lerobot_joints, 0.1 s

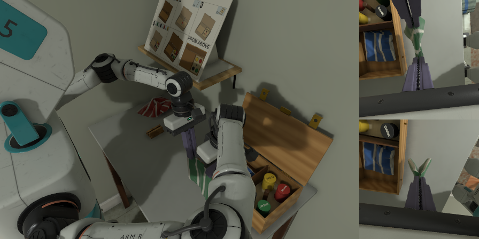R joints 123 45 -118 99 -59 76 133, 466 -194 206, -1 20 -98, -100 -3 0, 3. L joints 103 2 -91 73 107 -83 -17, 463 -98 206, 0 -20 -98, -100 -3 1, 3. Torso joints 322. Base. Camera 143 -538 818, 41 65 -64, 82 -58 -5
{"right_j1.pos": 123.4, "right_j2.pos": 45.0, "right_j3.pos": -118.5, "right_j4.pos": 98.6, "right_j5.pos": -59.3, "right_j6.pos": 75.8, "right_j7.pos": 133.1, "right_grip.pos": 2, "left_j1.pos": 103.4, "left_j2.pos": 1.8, "left_j3.pos": -90.9, "left_j4.pos": 73.4, "left_j5.pos": 106.6, "left_j6.pos": -82.7, "left_j7.pos": -16.6, "left_grip.pos": 2, "t1.pos": 322.1, "forward.pos": 0.0, "left.pos": 0.0, "turn_left.pos": 0.0}

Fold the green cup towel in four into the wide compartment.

{"right_j1.pos": 123.7, "right_j2.pos": 45.2, "right_j3.pos": -118.8, "right_j4.pos": 98.7, "right_j5.pos": -59.5, "right_j6.pos": 75.6, "right_j7.pos": 134.5, "right_grip.pos": 1, "left_j1.pos": 103.4, "left_j2.pos": 1.2, "left_j3.pos": -90.9, "left_j4.pos": 72.4, "left_j5.pos": 106.4, "left_j6.pos": -83.1, "left_j7.pos": -18.0, "left_grip.pos": 0, "t1.pos": 322.1, "forward.pos": 0.0, "left.pos": 0.0, "turn_left.pos": 0.0}
